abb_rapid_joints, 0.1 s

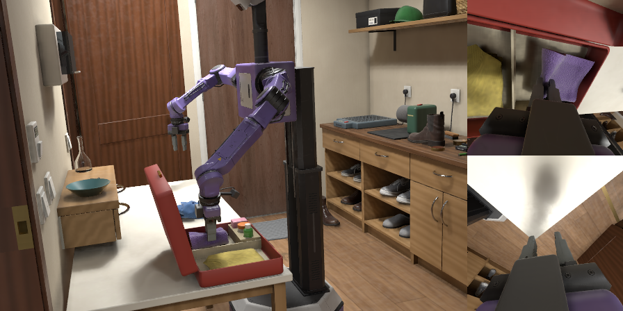R joints 138 81 19 121 -74 -79 -1, 390 -373 182, 0 0 -100, 87 -49 0, 38. L joints 74 72 64 61 -39 -65 -6, 427 572 54, 0 -22 -98, 2 -98 22, 12. Torso joints 807. Base. Camera 677 2078 619, -22 -96 -20, -97 24 -7
T_ROB_R: MoveAbsJ [138.4,81.4,18.9,120.7,-73.8,-79.5,-1.5], vmax, fine, tool0;
T_ROB_R: g_MoveTo 38.4;
T_ROB_L: MoveAbsJ [73.7,71.9,63.7,60.6,-38.8,-65.4,-6.2], vmax, fine, tool0;
T_ROB_L: g_MoveTo 11.7;
Set_torso [807.3];
Set_base [0.0,0.0,0.0];

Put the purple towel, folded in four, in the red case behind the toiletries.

T_ROB_R: MoveAbsJ [138.4,81.3,18.9,120.7,-73.8,-79.4,-1.5], vmax, fine, tool0;
T_ROB_L: MoveAbsJ [68.9,68.0,65.2,51.0,-30.7,-67.9,-13.2], vmax, fine, tool0;
T_ROB_L: g_MoveTo 7.0;
